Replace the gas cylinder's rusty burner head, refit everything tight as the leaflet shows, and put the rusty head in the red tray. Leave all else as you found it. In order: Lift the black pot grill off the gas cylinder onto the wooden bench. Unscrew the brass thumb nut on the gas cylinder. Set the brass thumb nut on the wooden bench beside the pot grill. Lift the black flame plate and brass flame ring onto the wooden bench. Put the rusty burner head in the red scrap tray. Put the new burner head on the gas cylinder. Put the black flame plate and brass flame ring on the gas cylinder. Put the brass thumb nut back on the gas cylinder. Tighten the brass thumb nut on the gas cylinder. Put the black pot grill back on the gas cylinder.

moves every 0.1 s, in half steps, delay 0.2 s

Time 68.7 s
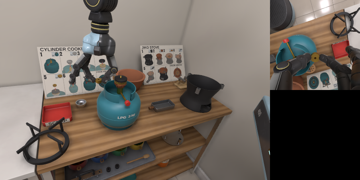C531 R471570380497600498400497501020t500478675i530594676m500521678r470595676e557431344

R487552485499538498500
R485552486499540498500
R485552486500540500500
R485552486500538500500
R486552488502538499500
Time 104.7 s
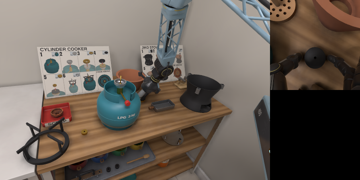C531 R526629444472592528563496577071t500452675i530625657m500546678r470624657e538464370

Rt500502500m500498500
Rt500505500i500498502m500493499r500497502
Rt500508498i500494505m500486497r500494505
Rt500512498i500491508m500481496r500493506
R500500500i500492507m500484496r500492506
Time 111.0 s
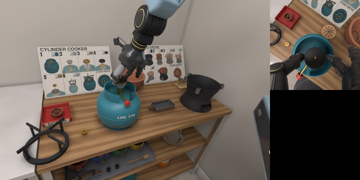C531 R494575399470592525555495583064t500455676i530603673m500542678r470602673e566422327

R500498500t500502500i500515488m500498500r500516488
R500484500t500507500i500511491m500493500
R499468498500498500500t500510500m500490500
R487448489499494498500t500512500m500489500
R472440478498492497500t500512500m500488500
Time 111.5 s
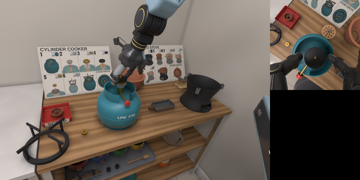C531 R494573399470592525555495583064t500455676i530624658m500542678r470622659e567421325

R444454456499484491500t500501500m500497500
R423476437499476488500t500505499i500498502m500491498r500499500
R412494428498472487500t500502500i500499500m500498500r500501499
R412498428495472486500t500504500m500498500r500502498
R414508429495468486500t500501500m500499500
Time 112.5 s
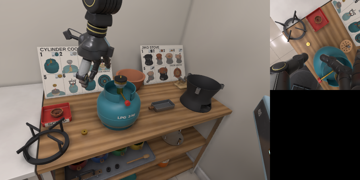C531 R461569372481598511515492599032t500469675i530619662m500525677r470620661e549433312

R488612494495468486500i500505496e433566533
R496614498495470489500i500505496e438568537
R500614500495472489500e442568539
R501612502496474488500i500504497
R500606503497476490500
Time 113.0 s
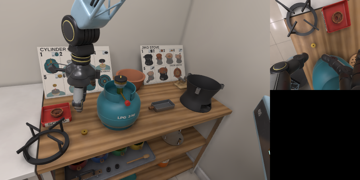C531 R457596368492600503485496599036t500469676i530622659m500529678r470625657e532451320

R498594501497478492500
R501570502498486497500
R501546502
R502522499
hold
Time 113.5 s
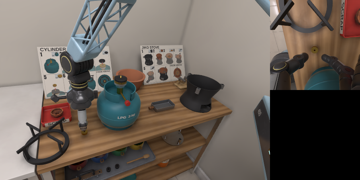C531 R457619368500600500468500595036t500469676i530624658m500529678r470625657e523465326

R500500500500500500500
hold
hold
R500510500
R502520499
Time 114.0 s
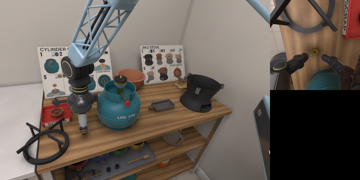C531 R457621368500600500468500595036t500469676i530624658m500529678r470625657e522466327

R499532498
R499536498
R499532498
R502526499
R500512500
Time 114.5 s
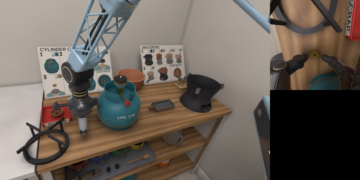C531 R457627368500600500468500595036t500469676i530624658m500529678r470625657e520471328

hold
hold
R500500500
hold
R500502500
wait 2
Rt500504500m500497500
Rt500505500m500494500
Rt500505500m500490500
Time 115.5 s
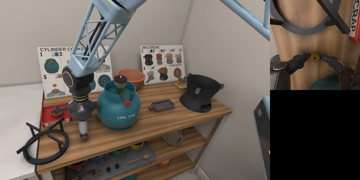C531 R457630368500600500468500595036t500470676i530624658m500528678r470625657e519472328

Rt500505500m500496500
Rt500505500m500495500
Rt500505500m500500501
Rt500503499m500496499r500499501
Rt500507497i500498502m500489496r500496504
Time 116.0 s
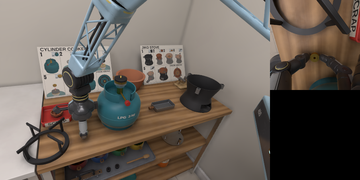C531 R457630368500600499468500595024t500474676i530624658m500522678r470625657e519472328

Rt500511496i500494505m500482493r500493506
Rt500512496i500490508m500481493r500491507
R501494502t500512496i500491507m500481493r500490507
R501480502i500492506r500494505
R502454503500498500500i500492505r500498502
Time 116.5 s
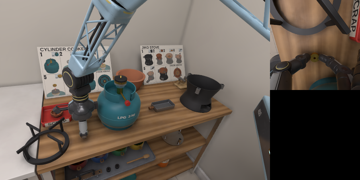C531 R457630368500600500468500595021t500476676i530615665m500520678r470611668e519472328

R505428504500494500500i500492505
R513412511500484500500i500493504r500499500
R519402516500472500500i500493504
R524398523502464499500
R527396525502462499500i500495503
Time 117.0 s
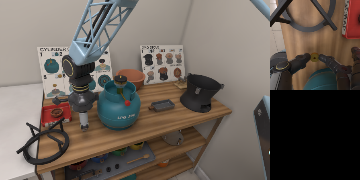C531 R458615369499600500461500592021t500476676i530605672m500520678r470605672e527459328

R527398525499460498500
R530398525499460498500e558436512
R529398526499462498500
R528398522500462497500
R529400526500460497500
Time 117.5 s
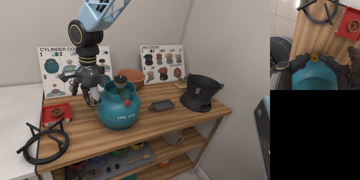C531 R466586376499600500429499571021t500476676i530599675m500520678r470602674e542441331

R531404529500460500500
R537416535500462500500
R547432542499462498500
R559454551499462498500
R569472562499462498500
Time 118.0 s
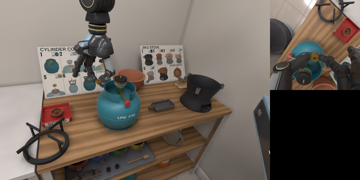C531 R474565383499600501411499545021t500476676i530599675m500520678r470602674e558428336

R571486562502462499500
R565498557502466499500
R547510542500476500500
R527524525499488498500
R510526510500476497500
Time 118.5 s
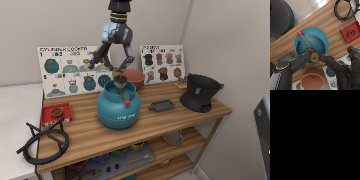C531 R491560397499600500401499515021t500476676i530599675m500520678r470602674e569423343

R501516502500442497500
R500502500500412500500
R502498503500402500500
R501498502500400500500e517498524
R499500498500400500500
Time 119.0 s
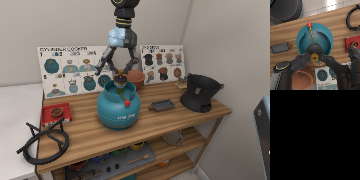C531 R493564399500600500405500468021t500476676i530599675m500520678r470602674e570424350

R499498498500400500500
R501498502500400500500
R501500502498400501500
R500500500498400501500
R500500500501400502500
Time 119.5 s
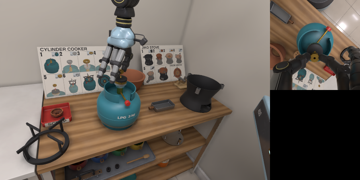C531 R493564399500600500474500403021t500476676i530599675m500520678r470602674e575425357

R500498500501400502500
R502498499500422500500
R500498500500460500500
Re498500497
hold
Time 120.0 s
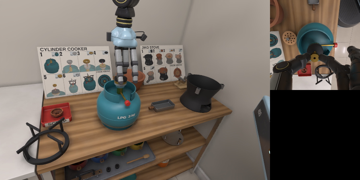C531 R493564399500600500543500410021t500476676i530599675m500520678r470602674e579425364

R500500500
hold
R503502500
R507502500
R508504501
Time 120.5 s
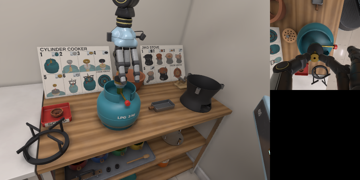C531 R493564399500600500544500410021t500476676i530599675m500520678r470602674e578425363

R506508501
R500510500500498500500
R500512500
R500510500
R502512499
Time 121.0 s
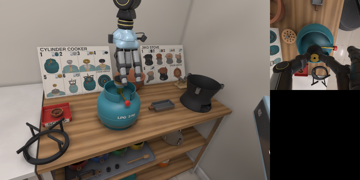C531 R494566399500600500544500410021t500476676i530599675m500520678r470602674e578426363

R500510500
hold
hold
hold
hold
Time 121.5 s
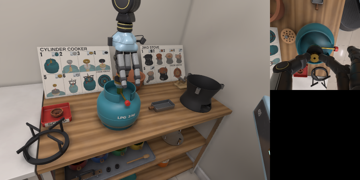C531 R494568399500600500544500410021t500476676i530599675m500519678r470602674e577426364

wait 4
R503500500500540500500t500515495m500478491
R503500500500582500500t500518493m500473488
R503500500500602500500t500519493m500472487r500506496
R503500500500604500500
R502500503499604498500
R502500503499602498500
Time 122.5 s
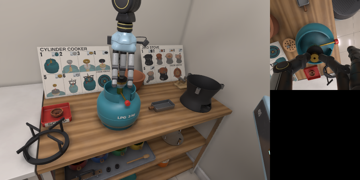C531 R494568399500600500483500401020t500477675i530599675m500520677r470603674e574425358

R504500502500602500500
R504500502502604499500
R504500502500604497500
R504500502500602497500
R505500504500602500500e477502465
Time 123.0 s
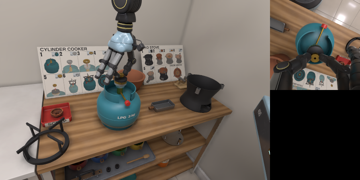C531 R494568399500600500417500444020t500478675i530599675m500521678r470603673e569425351

R505500504500604500500
R505500504500604497500
R505502504500602497500
R507502503500602497500
R508500504500604500500
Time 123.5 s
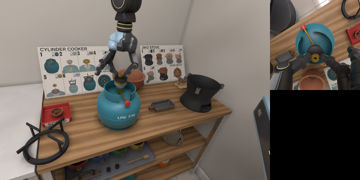C531 R493568399500600499408500539020t500478675i530599675m500521678r470603673e564426343

R508502504499604498500
R508502504500604497500
R508502504500602497500
R510502503500602497500e475512461
R510502503499604498500e474514460
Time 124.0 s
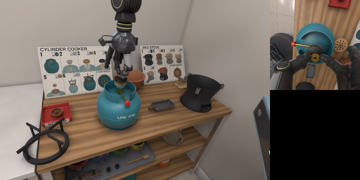C531 R493568399500600500474500597020t500478675i530599675m500521678r470603673e559428335

R508502501499604498500
R510502500499602498500
R510502500500602497500
R510502500500604497500
R509502499499604498500
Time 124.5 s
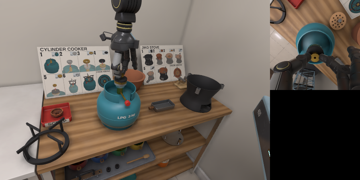C531 R493568399499600499552501585020t500477676i530599675m500520677r470603673e552431325

R507502500499602498500
R507502500500602497500e467526454
R507502500500602497500
R506502498502604499500
R506502501500592500500
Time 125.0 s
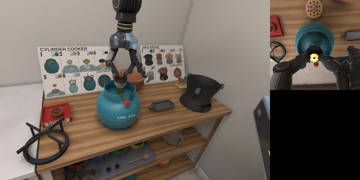C531 R494568399500600500600500503020t500475676i530599675m500518677r470603673e545437315

R504502499500554500500
R506502501499520498500
R506502501
hold
R500500500500500500500
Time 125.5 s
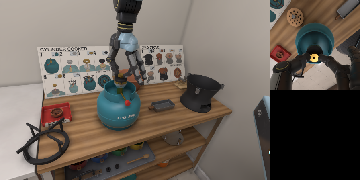C531 R494568399499600500592501461020t500475676i530599675m500518677r470603673e541441311

hold
hold
hold
R503502500500498500500t500515495m500480492r500504498
R506502501500494500500t500505499m500493498r500501499
R506502501500494497500t500499500m500501500r500499500
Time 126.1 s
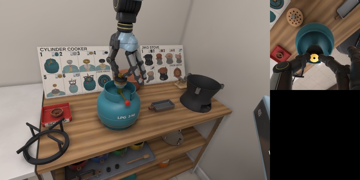C531 R494568399499600500592501461020t500475676i530599675m500518677r470603673e541440311

R504504499500494497500r500499501
R503504500500494500500m500501500
R503502500500488500500t500500499m500501500
R503500500500456500500t500498499i500503498m500504500r500502499
R500500500500420500500t500495499i500511494m500508500r500508494
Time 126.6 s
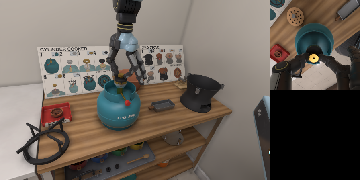C531 R494568399499600500594501466024t500473676i530599675m500520677r470604673e542440311

R500498500498402501500i500515491r500514490
R500498500498398501500t500496500i500514491m500505501r500510493
R500498500500398500500t500499500
R500498500500398500500t500501500i500505496r500510491
R500498500501398502500t500502500i500505495r500509492
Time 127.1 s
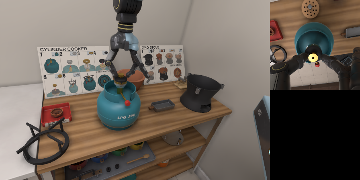C531 R494568399500600500592500538037t500467676i530614666m500527678r470614666e549434321

R500498500500398503500i500506495r500508493e526482533
R502498499498400501500i500507494r500508493
R500500500498400501500r500505496
R501500502500398500500i500502498r500504496
R501498502500398500500i500502498r500501499
